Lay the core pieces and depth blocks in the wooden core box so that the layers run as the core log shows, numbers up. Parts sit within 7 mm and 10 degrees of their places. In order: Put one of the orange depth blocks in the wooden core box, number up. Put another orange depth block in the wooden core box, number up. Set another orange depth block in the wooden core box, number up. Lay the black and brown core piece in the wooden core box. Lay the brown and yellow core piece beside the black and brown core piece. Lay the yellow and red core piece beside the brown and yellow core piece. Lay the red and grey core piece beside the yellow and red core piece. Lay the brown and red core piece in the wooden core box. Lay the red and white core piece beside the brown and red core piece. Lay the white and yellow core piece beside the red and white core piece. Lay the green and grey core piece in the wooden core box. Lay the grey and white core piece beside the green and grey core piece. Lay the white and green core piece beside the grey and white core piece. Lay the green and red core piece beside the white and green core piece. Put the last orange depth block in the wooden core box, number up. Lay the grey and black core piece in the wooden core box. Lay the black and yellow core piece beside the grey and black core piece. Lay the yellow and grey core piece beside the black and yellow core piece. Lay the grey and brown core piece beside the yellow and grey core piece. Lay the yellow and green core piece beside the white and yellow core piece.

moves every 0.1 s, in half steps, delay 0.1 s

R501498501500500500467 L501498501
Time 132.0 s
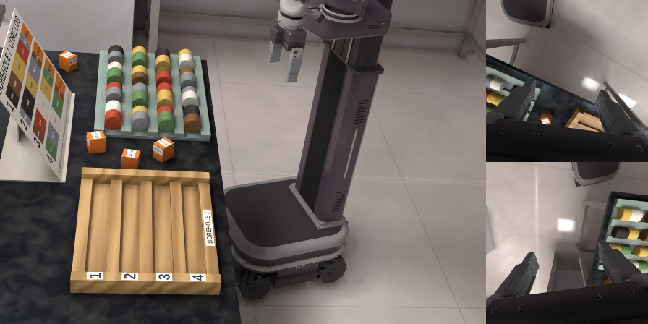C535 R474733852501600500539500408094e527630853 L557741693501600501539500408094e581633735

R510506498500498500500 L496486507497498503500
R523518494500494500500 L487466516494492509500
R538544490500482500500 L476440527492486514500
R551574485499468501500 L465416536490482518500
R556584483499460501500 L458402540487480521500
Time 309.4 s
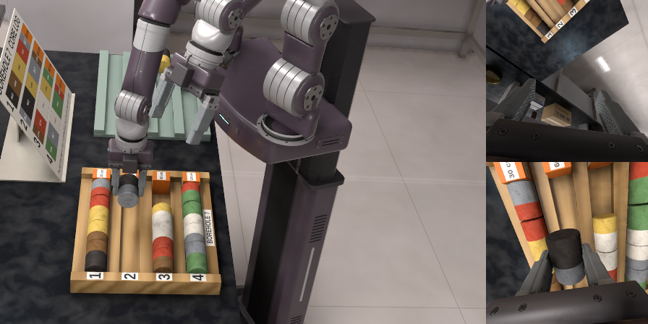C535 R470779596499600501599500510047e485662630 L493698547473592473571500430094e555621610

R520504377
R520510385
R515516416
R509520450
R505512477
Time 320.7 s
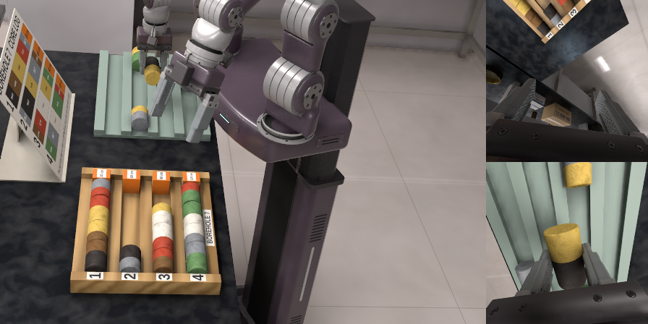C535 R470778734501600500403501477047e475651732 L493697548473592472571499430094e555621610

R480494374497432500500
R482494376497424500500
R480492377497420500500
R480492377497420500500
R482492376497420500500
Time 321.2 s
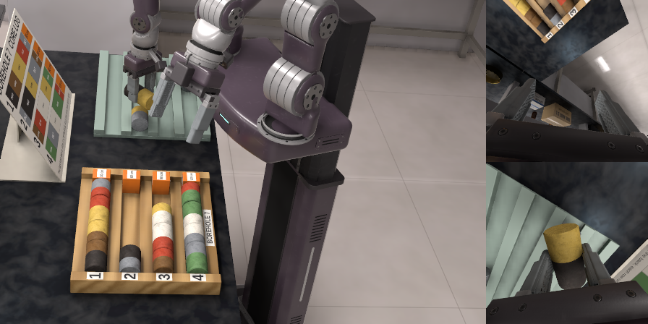C535 R466778700500600501439501421047e471651702 L493697548473592472571500430094e555621610

R480492374497420500500
R483490374497420500500e515498405 Le501500499
R486490374497422500500
R488490370497420500500
R490492370497420500500
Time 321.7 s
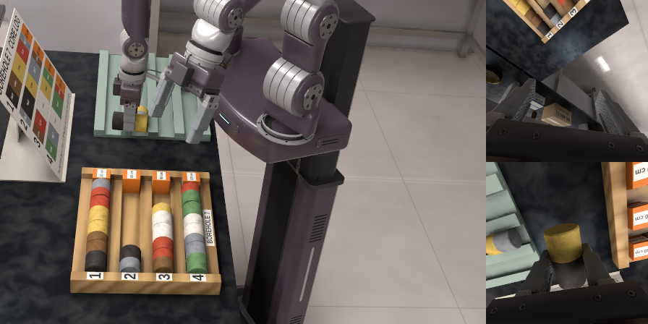C535 R463778666500600501510500400047e469651673 L493697548473592472571500430094e555621610

R495492371499420501500e529506425 Le501500499
R497492371499420501500e532508430
R506494371497420500500e531514435
R510494373497420500500e529518439
R514496374497422500500e528522440
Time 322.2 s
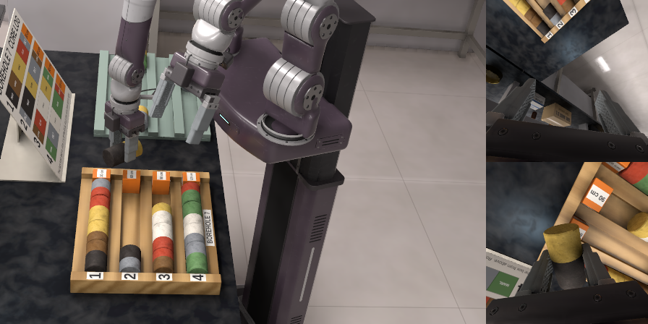C535 R463777632500600501576501435047e476653651 L493697547473592472571500430094e555621610

R517496374497422500500e528528443
R523496374497424500500e529532445
R529498377497430500500
R533502381497446500500
R534508391497462500500
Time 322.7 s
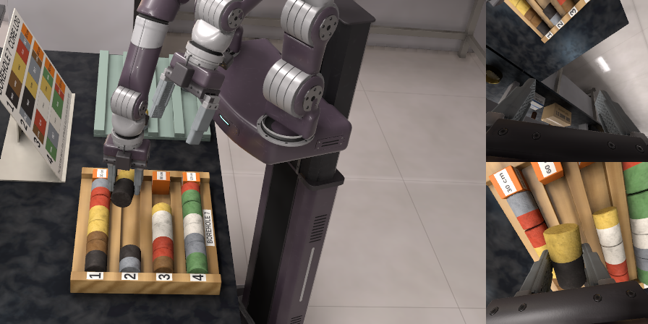C535 R469778598500600501600500498047e484661635 L493698547473592473571500430094e555622610

R526518422497480500500
R517522455
R507512482497498500500
R501502496
hold
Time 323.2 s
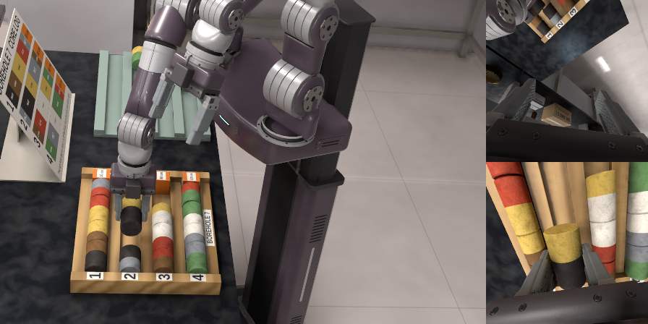C535 R474782583500600500599500511047e488672626 L493698547473592473571500430094e555622610

R501496501
hold
hold
R501496504
hold
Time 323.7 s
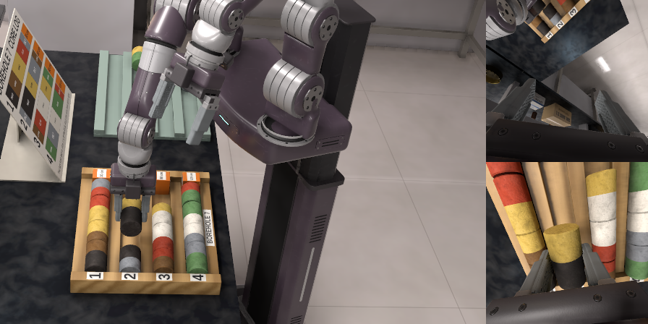C535 R474782583500600500599500511047e488672626 L493698547473592473571500430094e555622610

R501496504
hold
hold
R501508504
R501524504
R501542504
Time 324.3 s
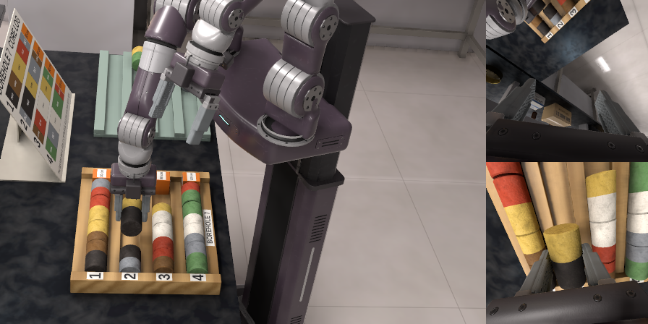C535 R474783583500600500599500511047e488672626 L493698547473592473571500429094e555622610

R500554503
R501552501
R501542501
R501524499
R501510496
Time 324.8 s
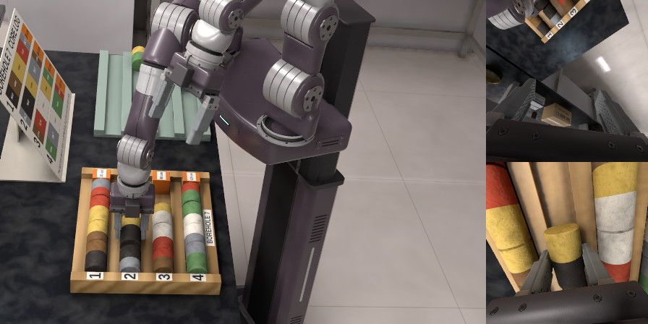C535 R474797583500600501599500511047e487683622 L493698547473592473571500429094e555622610

hold
R501498501
hold
hold
R501498501500500500514
hold
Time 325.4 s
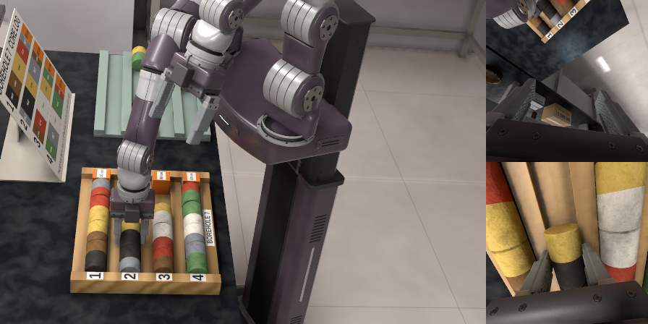C535 R474799582500600500599500511049e487685622 L493698547473592473571500429094e555622610

hold
hold
R500494503
R500476503
R500456508
R500438531500508500500
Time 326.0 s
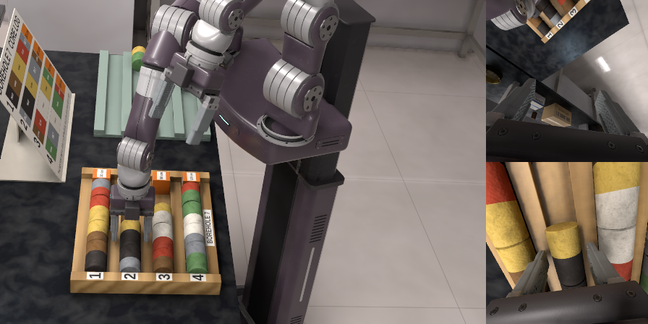C535 R474795582500600500599500511061e487683622 L493698547473592473571500429094e555622610

R498432559500520500500
R495450593500546500500
R494474617501572499500
R494490623501586499500
R494498620501590499500
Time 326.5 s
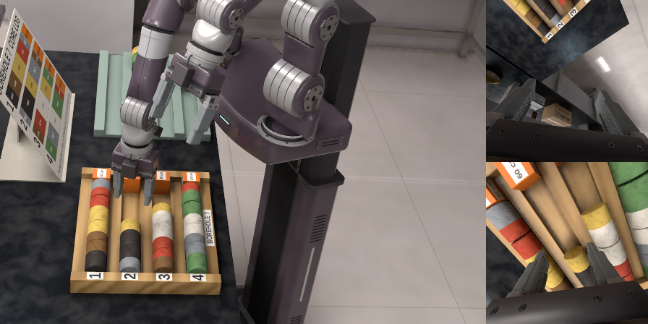C535 R473783604500600499595500470061e486665633 L493698547473592473571500429094e555622610

R494500617501590499500
R494500615501590499500
R494502612501592499500
R495502608501592499500e475490548 Le500498500
R494500603503592500500e478492554
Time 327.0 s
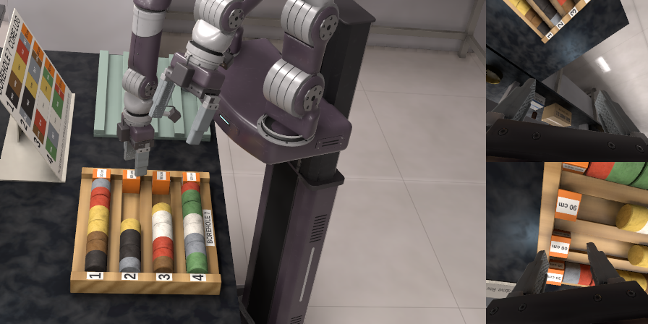C535 R470783634500600499539499408061e479657646 L493698547473592473571500429094e555622610

R494500600503590500500e486496568 Le501502501
R497502600500590500500e482498564
R498502602500590500500e465496553
R498502610501588499500e445498558
R494502620501584499500e446500581 Le499494499
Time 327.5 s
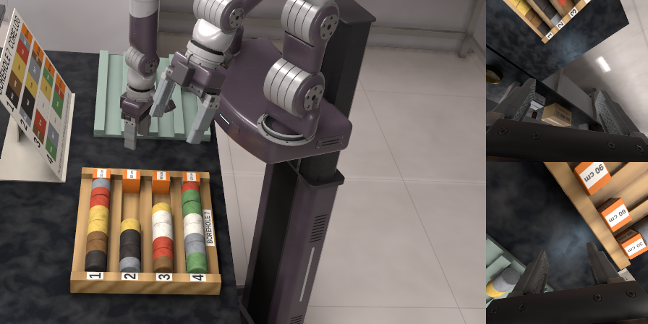C535 R469783661500600499456499410061e474656663 L494697548473592473571500429094e555621610

R493502627501582501500
R496502633503580500500
R497504632503580500500
R497506620503576500500
R498512591504556501500
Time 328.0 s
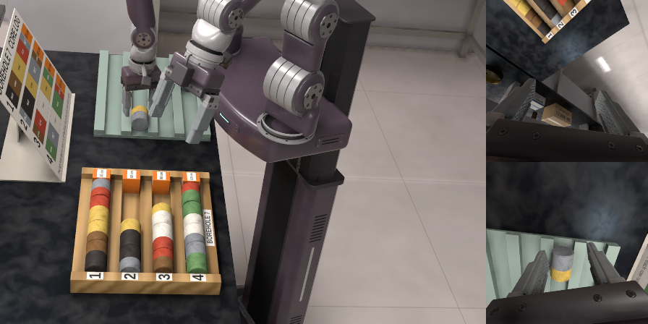C535 R467784696501600498406500466061e463656694 L493697548473592473571500429094e555621610

R498514557506536500500
R499510527504518499500
hold
hold
R500498500501500501500
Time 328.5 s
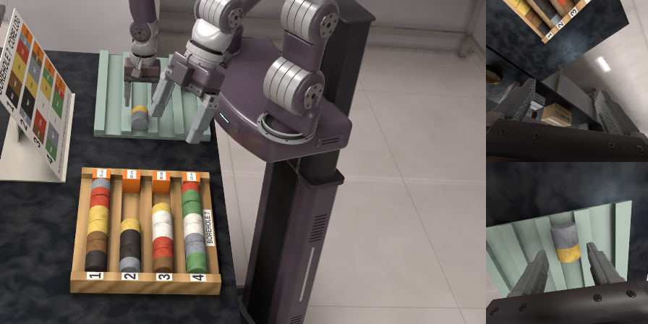C535 R466786706501600499401501488061e463659708 L493697548473592473571500429094e555621610

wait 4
R501500499
hold
hold
R500500500
hold
hold
